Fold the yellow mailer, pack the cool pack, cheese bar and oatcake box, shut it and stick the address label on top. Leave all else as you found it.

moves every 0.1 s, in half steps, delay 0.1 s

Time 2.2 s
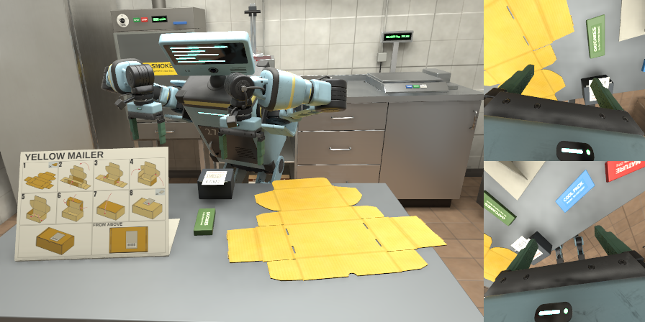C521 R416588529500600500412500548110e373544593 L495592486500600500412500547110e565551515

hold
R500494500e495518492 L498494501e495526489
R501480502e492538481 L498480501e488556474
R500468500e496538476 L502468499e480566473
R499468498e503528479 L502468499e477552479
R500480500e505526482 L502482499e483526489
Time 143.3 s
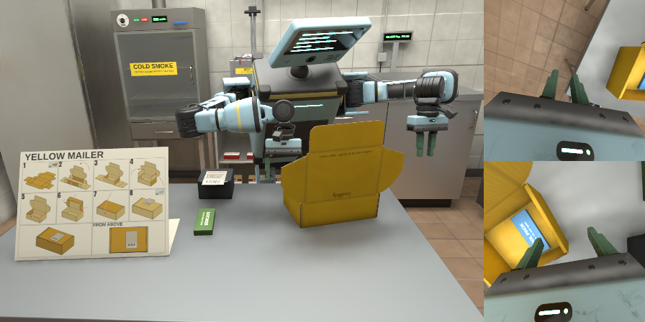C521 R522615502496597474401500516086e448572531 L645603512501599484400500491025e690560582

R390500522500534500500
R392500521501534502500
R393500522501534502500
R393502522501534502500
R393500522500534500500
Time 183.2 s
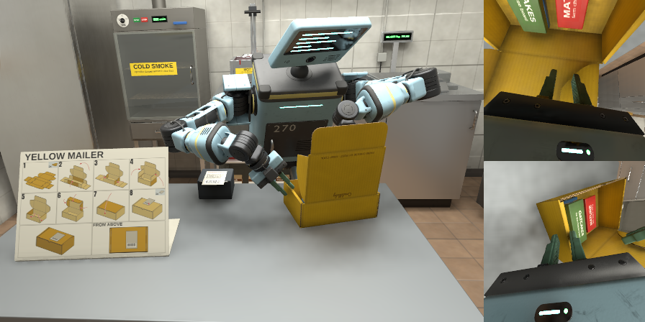C521 R532623498564576512574435514021e437587540 L580610487502577436600500503030e650549544

R497512499 L530490605500488500500e530478524
L537488597502498499540e541484530
L531472573505512490540e536470534
L518452546506526480540
L503434515508538471540
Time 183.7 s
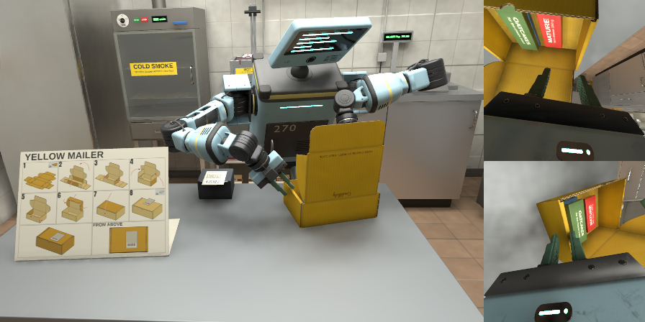C521 R532623498564576512574435514021e437587540 L587602509504577437600493498067e658541552

L492426491511544466533
L487420480510548465500e493472512
L487420480510548465500e492480505
R500512500 L489422479510548465500e487486499
L487424477510548465500e481490493
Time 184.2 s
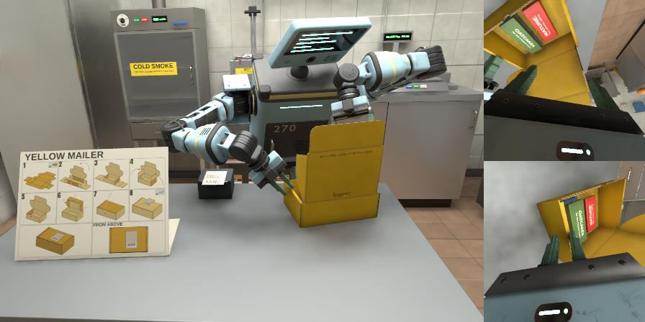C521 R532623498564576512574435514021e437587540 L584581505504582443583465455100e657533555

L486428475509548466500
L484432472509548466500
L479440468509548466500
L475452461510548465500
L469468449509548466500
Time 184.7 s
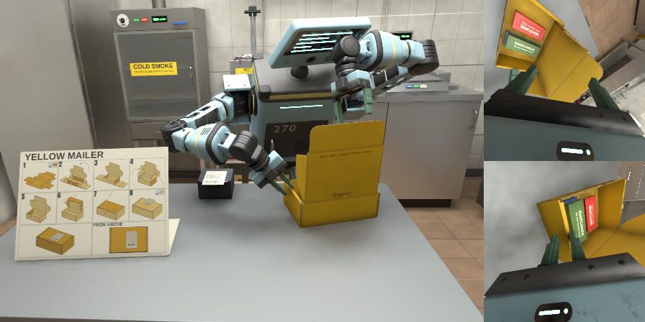C521 R532623498564576512575435514021e437587540 L580564497506586449541451423100e647528552

L466486441507544467500
L477498458505528478500
hold
hold
L502502499498500501500
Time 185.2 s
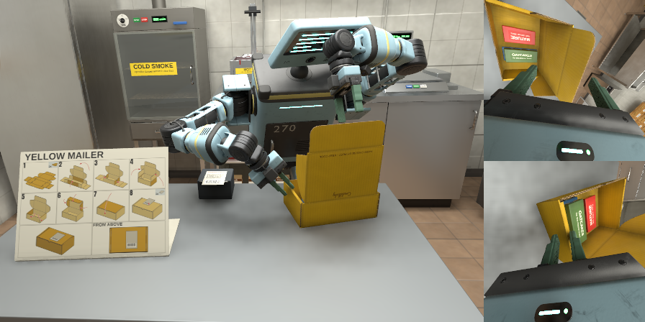C521 R532623498564576512574435514021e437587540 L575562489510587451516450415100e637528549

L501504497
L501522487
L505542475
L508554468
L508550471
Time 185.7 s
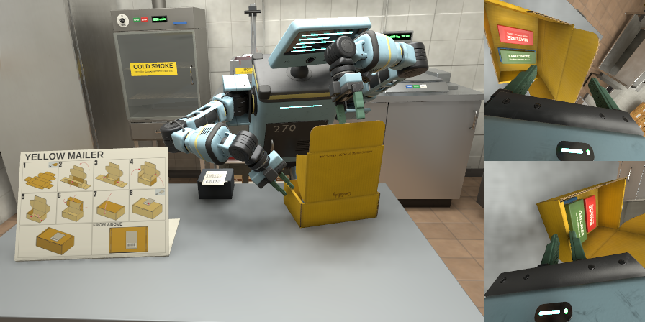C521 R532623498564576512574435514021e437587540 L576570485510587451516450415100e638532546

L504530481
L502512492500498500500
hold
L500500500500500500495
hold
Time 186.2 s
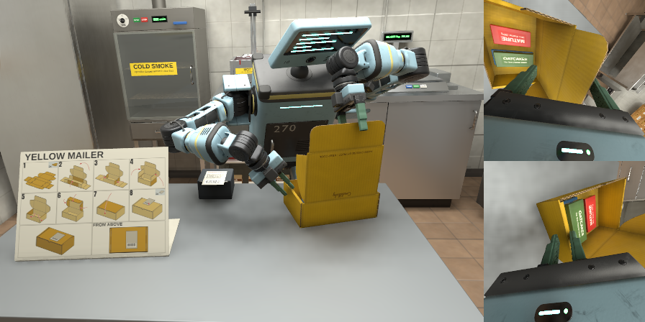C521 R532623498564576512574435514021e437587540 L576574483510587451516450415095e639534545

L499500498500500500495
hold
L501500497500500500495
hold
L500502500500500500495
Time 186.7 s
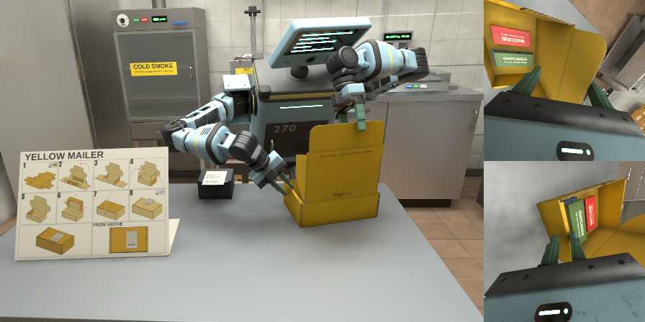C521 R532623498564576512574435514021e437587540 L577573483510586451516450415085e639534545

L499502498
L499502498500500500495
hold
L500500500500500500495
hold
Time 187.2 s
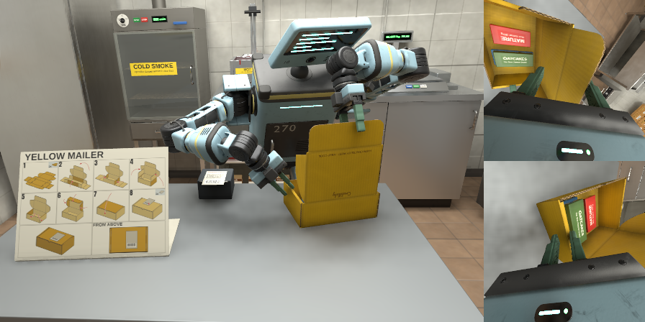C521 R532623498564576512574435514021e437587540 L576574483510586451516450415071e638534545

L501500497501500502495
hold
L501502497500500500495
hold
L500502500500500500495
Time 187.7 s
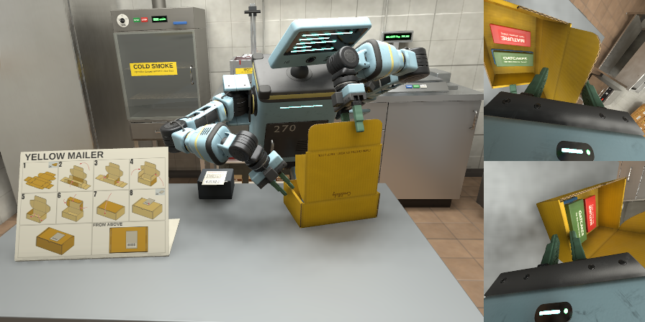C521 R532623498564576512574435514021e437587540 L576573483509586451516450415061e639534545

hold
L499502498502500499495
hold
L499500498500500500495
hold
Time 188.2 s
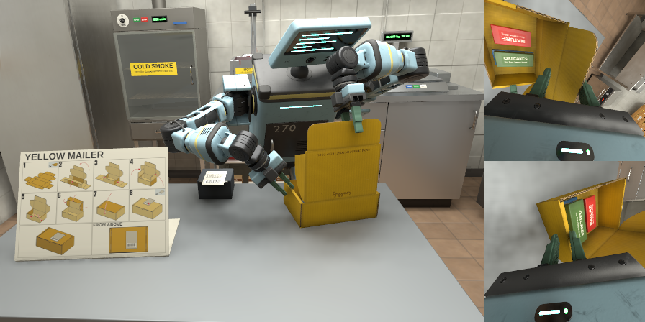C521 R532623498564576512574435514021e437587540 L576574483510587451516450415046e638534545

L502500499500500500495
hold
L501502497500500500495
hold
L499502498500500500495
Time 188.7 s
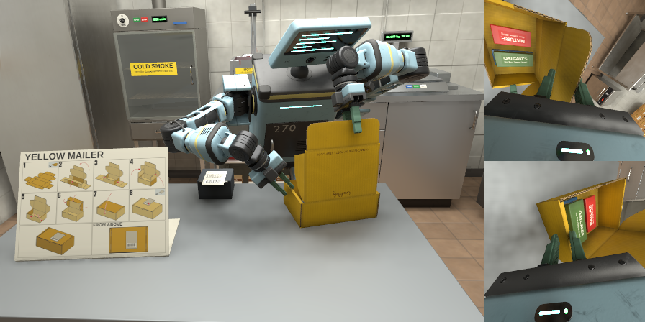C521 R532623498564576512574435514021e437587540 L576573483510587451516450415036e639534545

hold
L500502500500500500495
hold
L501500497500500500495
Le501492504
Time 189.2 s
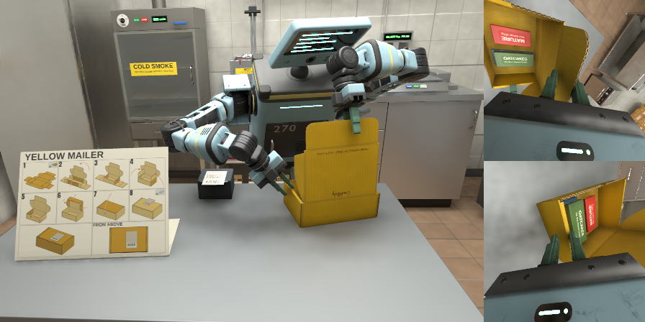C521 R532623498564576512574435514021e437587540 L576574483510587451516450415021e639534545

L499500498500500500495
hold
L499502498500500500495
hold
L501500497500500500496
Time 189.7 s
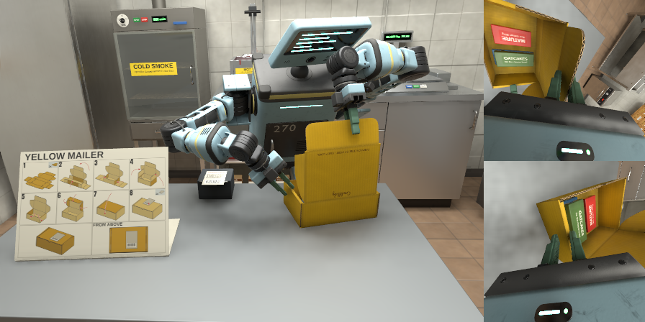C521 R532623498564576512574435514021e437587540 L576574483509587451516450415014e638533546

hold
L501500497497500499497
hold
L501500497497500499497
hold
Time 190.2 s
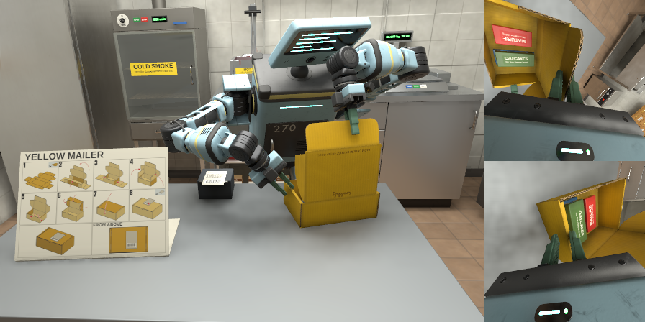C521 R532623498564576512574435514021e437587540 L576574483509587452516451414005e638534545

L501496497497500499497
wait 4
L501494497496500501504
hold
hold
L502496499494500499500
L499498503481500496500
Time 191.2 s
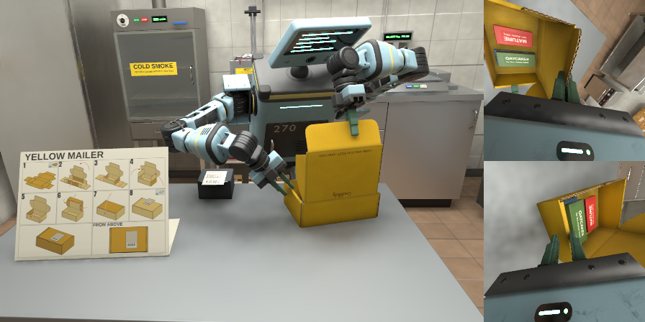C521 R532623498564576512574435514021e437587540 L576574483509588453516452414003e638534545

L500502507467500493500
L500504512462500494500
L500506512462498494500
L499506510461498492500
L499506510463500491500
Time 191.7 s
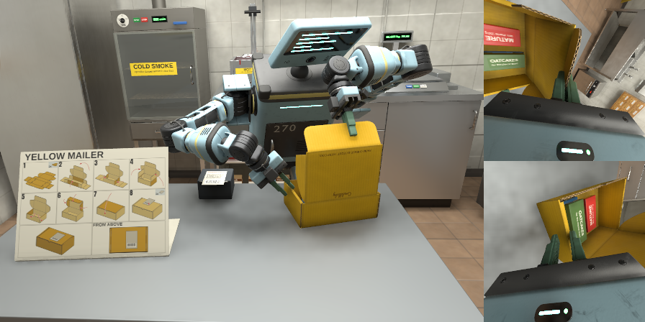C521 R532623497564576511574435514021e437587540 L576576486513571430514429431003e641532548

L499508506463500491500
L501508502463498491500
L502510499464498492500
L502510496464498492500
L501512494464498492500e471504488
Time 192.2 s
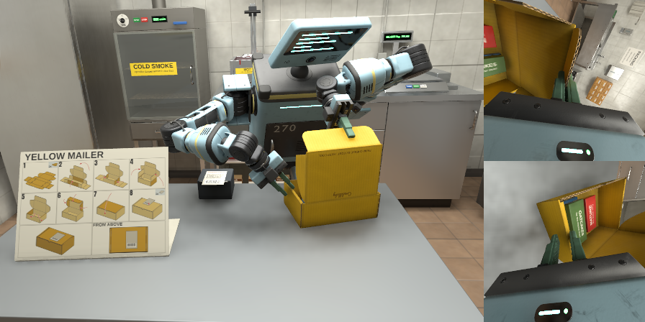C521 R532623497564576511574435514021e437587540 L576578487516543411508410458003e639533546

L501512494464498492500
L501514494466498491500
L502514492466498491500
L503514491467498493500
L502516492467498493500
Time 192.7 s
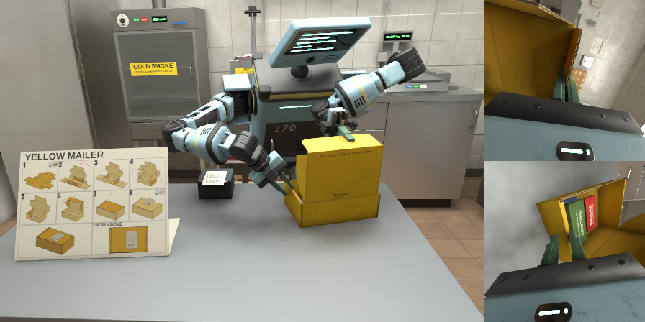C521 R532623497564576511574435514021e437587540 L576581486518510402502400490003e631536542

L502516492467496493500e447514484
L502516492470496494500e437500491
L503512493482498498500e453496497
L501508494494498499500
hold
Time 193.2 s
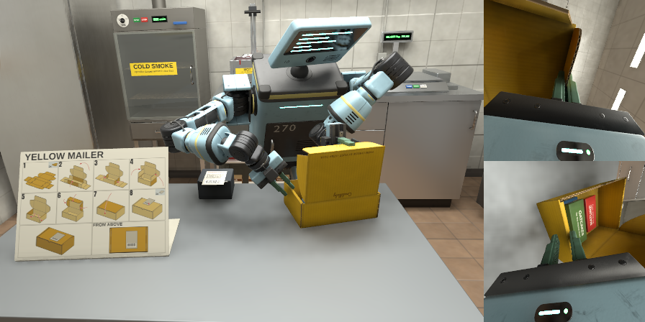C521 R532623497564576511574435514021e437587540 L576583485517483403497401517003e620537540

hold
L500500507518498502528
L498492516535498506500
L498488518540498507500
L496486519539498508537
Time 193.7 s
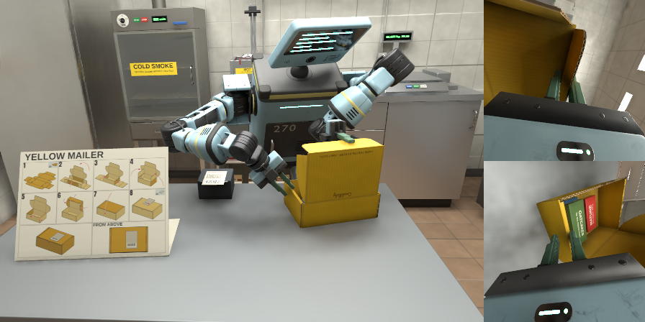C521 R532623497564576511574435514021e437587540 L576582487518499402500400501030e626532543

L495482522538500506500
L495474525538500506500
L493470526538500506500
L493470526539500508500e540496514
L494470523539500508500e542510506
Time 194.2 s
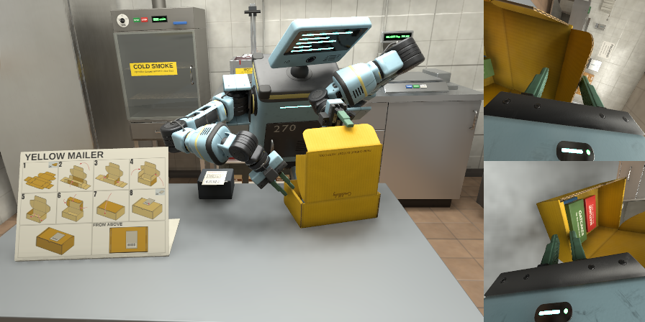C521 R532623497564576511574435514021e437587540 L574575494518534408506406467060e636527549

L498474516538500506500e535520499
L498478501538502506500e525518498
L501480487538500506500
L502482482536500508500
L502482482536500508500
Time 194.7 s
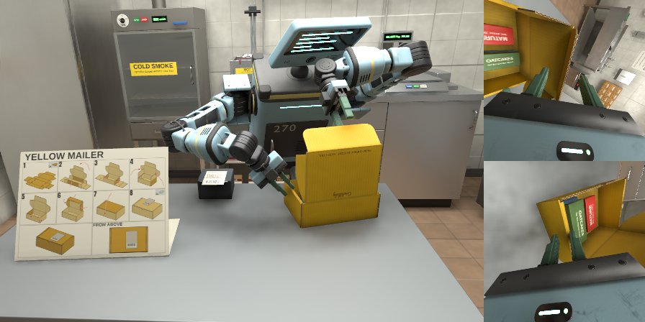C521 R532623497564576511574435514021e437587540 L574569495515565425512424436060e642530549

L502482482538500506500
L502482482538500506500
L502482482536500508500
L502484482536500508500
L502482482536500508500
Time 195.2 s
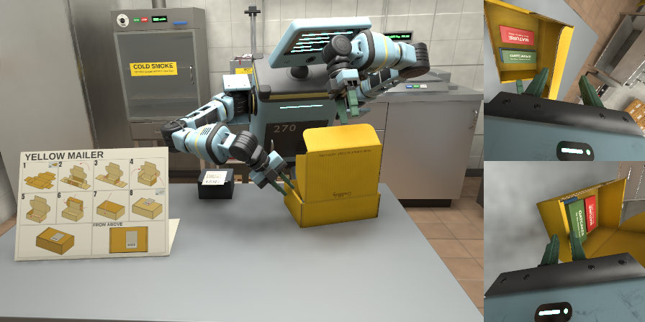C521 R532623497564576511574435514021e437587540 L575564490509587452517451414060e638531547

L502484482535502506500e465494494
L501490490521502503500
L499496496
hold
hold
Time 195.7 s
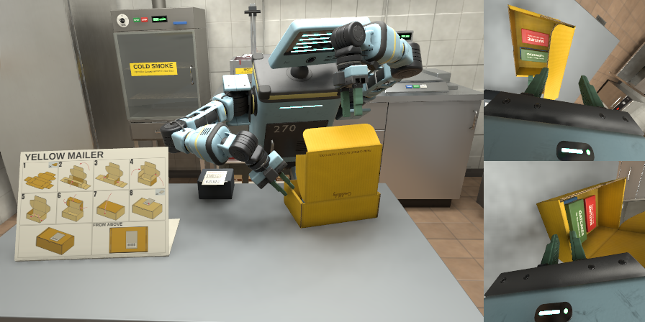C521 R532623497564576511574435514021e437587540 L576561488506595470517470406060e633531546

L507518467508500502495
L514534441516500502509
L509548458516500502500
L499552496511500502518
L499554513517500503500
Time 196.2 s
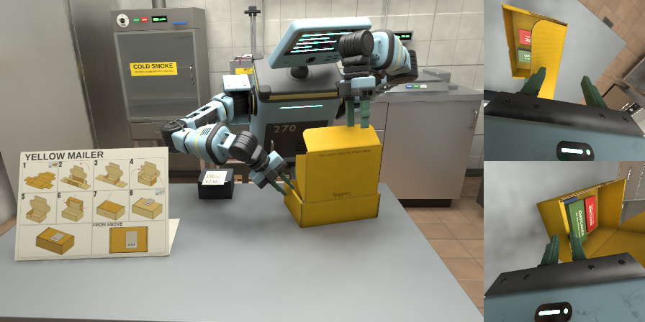C521 R532623497564576511574435514021e437587540 L577570481504598480518480404074e629537542

L499556513524500504500
L497558509525500505500
L498560508525500505495
L497558507525500505500
L497558507521500503495
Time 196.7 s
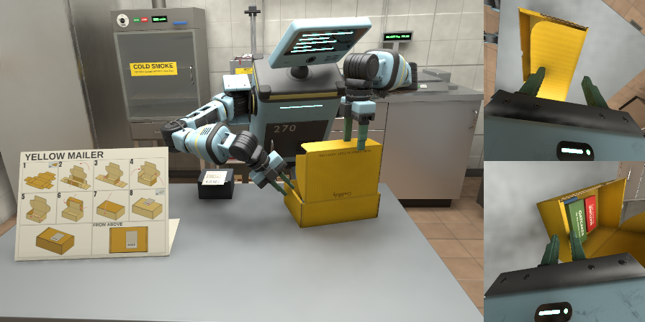C521 R532623497564576511574435514021e437587540 L577584484499600503518503402069e627546538

L495546518503500501495
L494534530483500497495
L493526540470498494495e560486518
L491528544464498492500
L491528544462500494500
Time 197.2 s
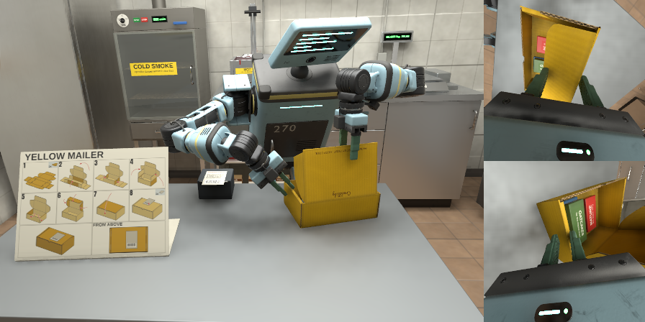C521 R532623497564576511574435514021e437587540 L575593493503599489519489402060e638546540

L493532540463500495500
L494534538464500492500
L496538534464500492495
L495540529464500492500
L495538525468500495495
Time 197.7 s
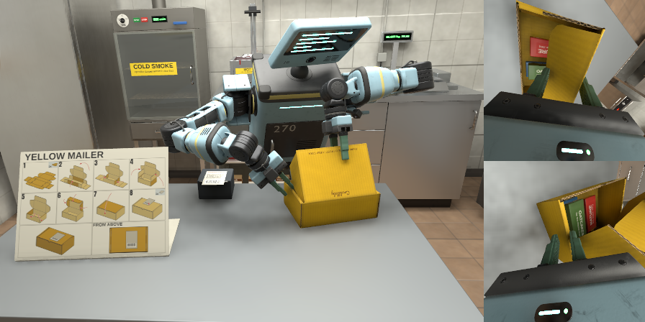C521 R532623497564576512574435514021e437587540 L573601502509589454517454413057e643544542

L495532522483502497500
L496526512499502498495
L497522507
L497522507509502499495
L499512498506500498495
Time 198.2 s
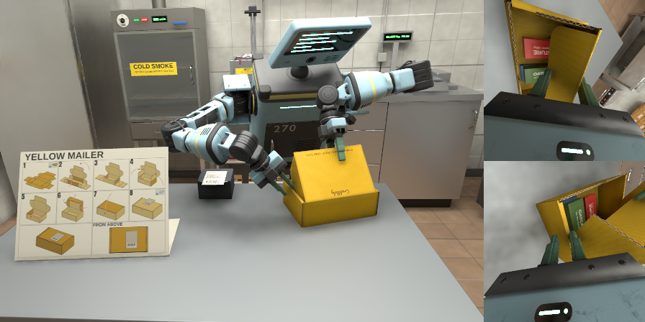C521 R532623498564576512574435514021e437587540 L573604505510584446516445418047e642544542

L499504496504500499495
L501504497
L499508503499500498500
L499508503499498498500
hold
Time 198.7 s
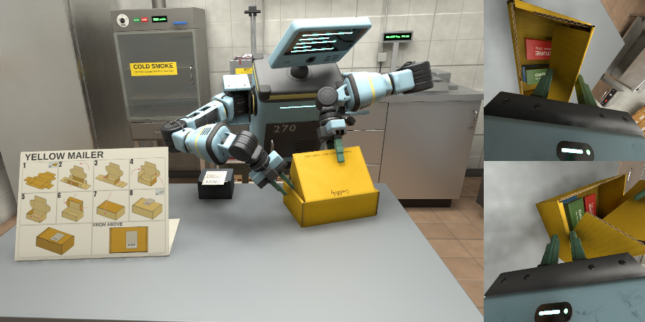C521 R532623498564576512574435514021e437587540 L572605506511584446516445418043e642544542

hold
R499502498500500500500 L501500497500500500500
hold
R499502498
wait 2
R498510497499500503500 L498506501499498498500
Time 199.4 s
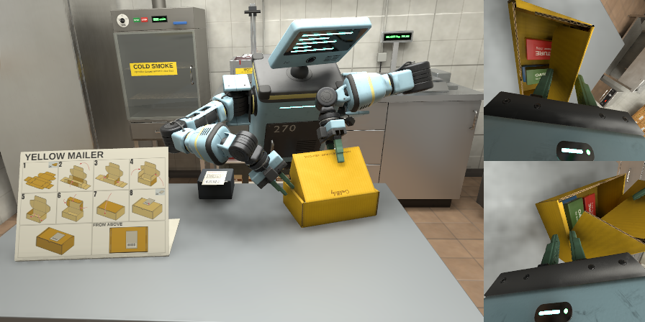C521 R532623498565575512574434514021e437587540 L572605506511584447517445418043e642544542

R497516495501502504500 L497508507
R497518495501502504500 L495512510494496499500
L494512513492496498500
hold
hold
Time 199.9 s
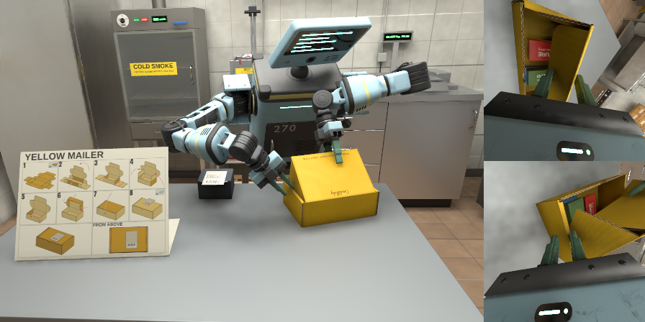C521 R532623498564576512574435514022e437587540 L572607508513581443518441421043e639545541

hold
L496522505489500498500
L495542510478498495515
L495546510
L495536508502500499500
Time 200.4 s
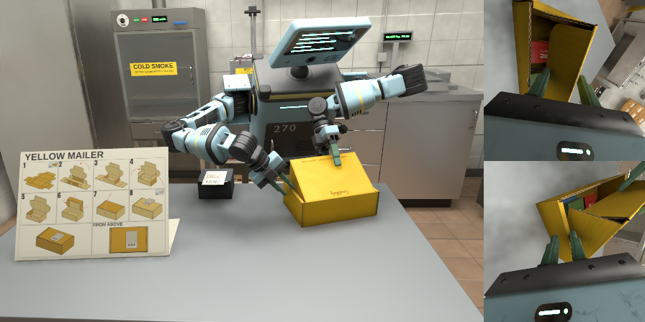C521 R532623498564576512574434514022e437587540 L571613510515575435518433427059e635547539

L497522507517500503497
L497516509529500508509
L496516512537502509500
L497514509539502508509
L497518509539500508500e520516501
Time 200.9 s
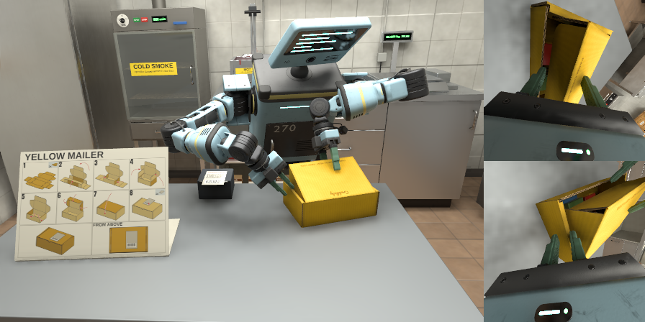C521 R532623498564576512574435514022e437587540 L570615513511588453520452415073e639550539

L496526512537500509500e514518500
L496538512537502509500
L497548514539502508500
L498558511533502507500
L498562508525502505500
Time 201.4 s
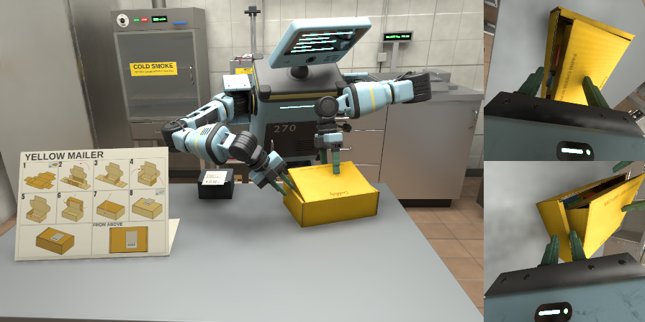C521 R532623498564576511574435514022e437588540 L570618516506597475523474406073e641553539

L499556506519502504500
hold
hold
L500530500516502502500
L499518498
L501506497511502502500
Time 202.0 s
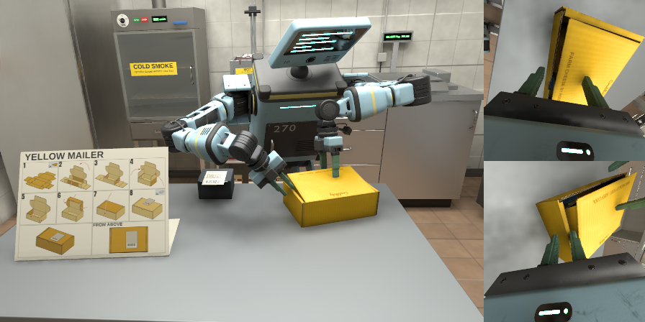C521 R532623498564576511574435514022e437588540 L570619516506597477523477405073e641555539

L499494496
L501482494504500502500
L501474494
L499482496500500500500
hold
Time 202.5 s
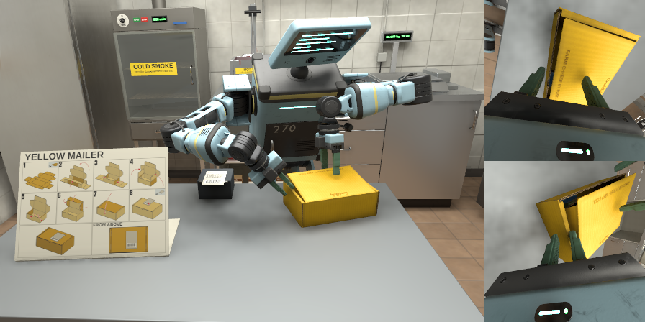C521 R532623498565575512574434514022e437588540 L570615515505598479523479405072e642553539

hold
hold
R497506495499496506500
R492494495499490506500
R491488497
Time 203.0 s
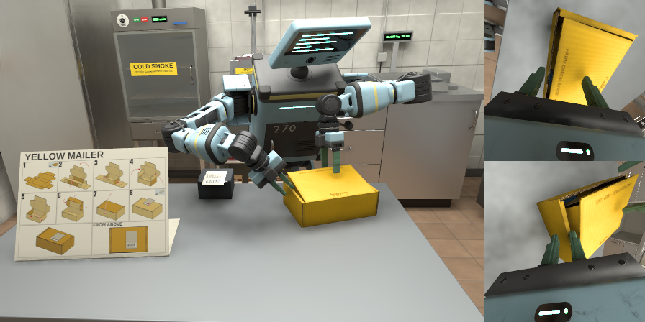C521 R531623497563576514575435517020e438587539 L570615515505598479523479405072e642553539

R491480497
R489480498
R489482498
R492490498
hold
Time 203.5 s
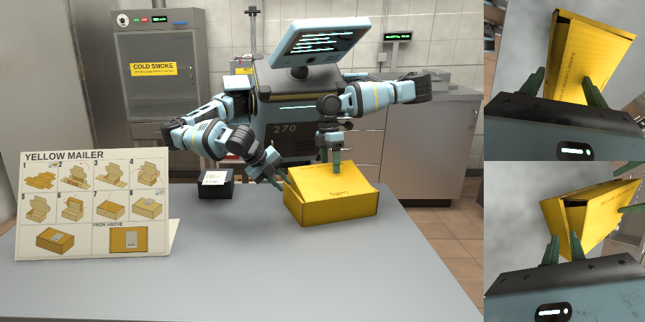C521 R528618497562577514575436518020e437585540 L570615515505598479523479405072e642553539

hold
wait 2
L499512503503500501500
L499524506
L499528506503500501500
L499526503503500501500
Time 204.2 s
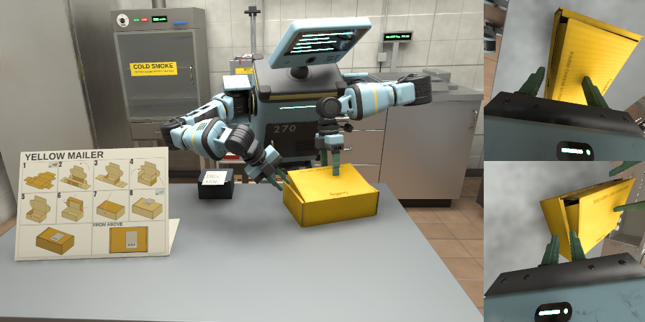C521 R528618496562577514575436518020e437585540 L569619516505598481523480405072e642555539

L499526503504500502500
L499526503
L500522500503500501500
L500518500
L500512500
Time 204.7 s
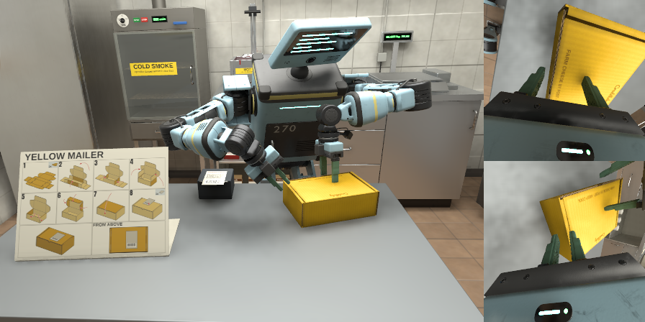C521 R528618497562577514575436518020e437585540 L569624516504598482523482404072e642558538

hold
hold
R465476501502502496514 L500476500504508499500e498480504
R431456507501504490500 L502446499503518498500
R407460518501506483500 L499440496499534498500
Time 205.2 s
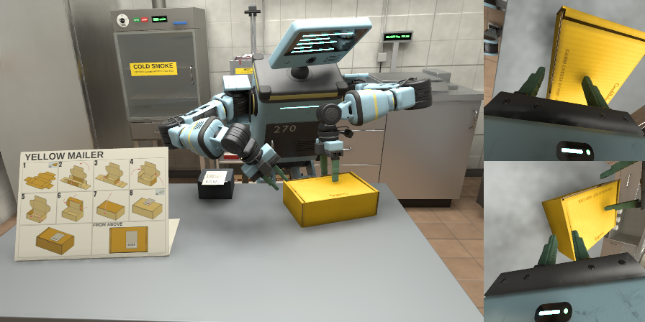C521 R521613497565575514573434516034e432584544 L570618516504598483517482403072e642554539

R402480528501506480500 L501458494499548498500
R400486529503508479500 L505474492499556496500
R400488529503508479500 L503480491499556496495
R398488531502508477500 L503484493499556496500
R398488531502508477500 L503486493498556497500
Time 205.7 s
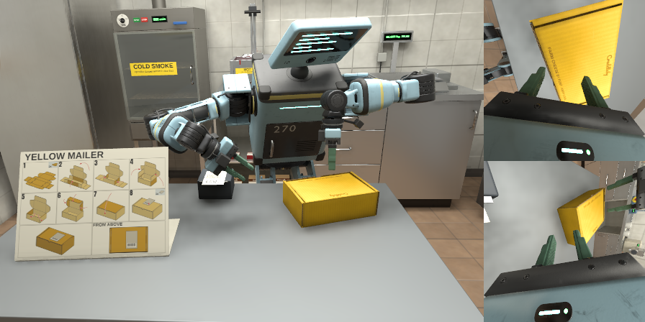C521 R494609505579561510560421510034e414582567 L570611514498598481468482407067e646553541

R398488531501508480500 L505486492498558497495e514496507
R398490531501508480500 L503488491498558497500
R398492531502508477500 L503486491498556497495
R401500531502508475500 L503488493499556496500
R412524529504512469500 L503488493499556496495
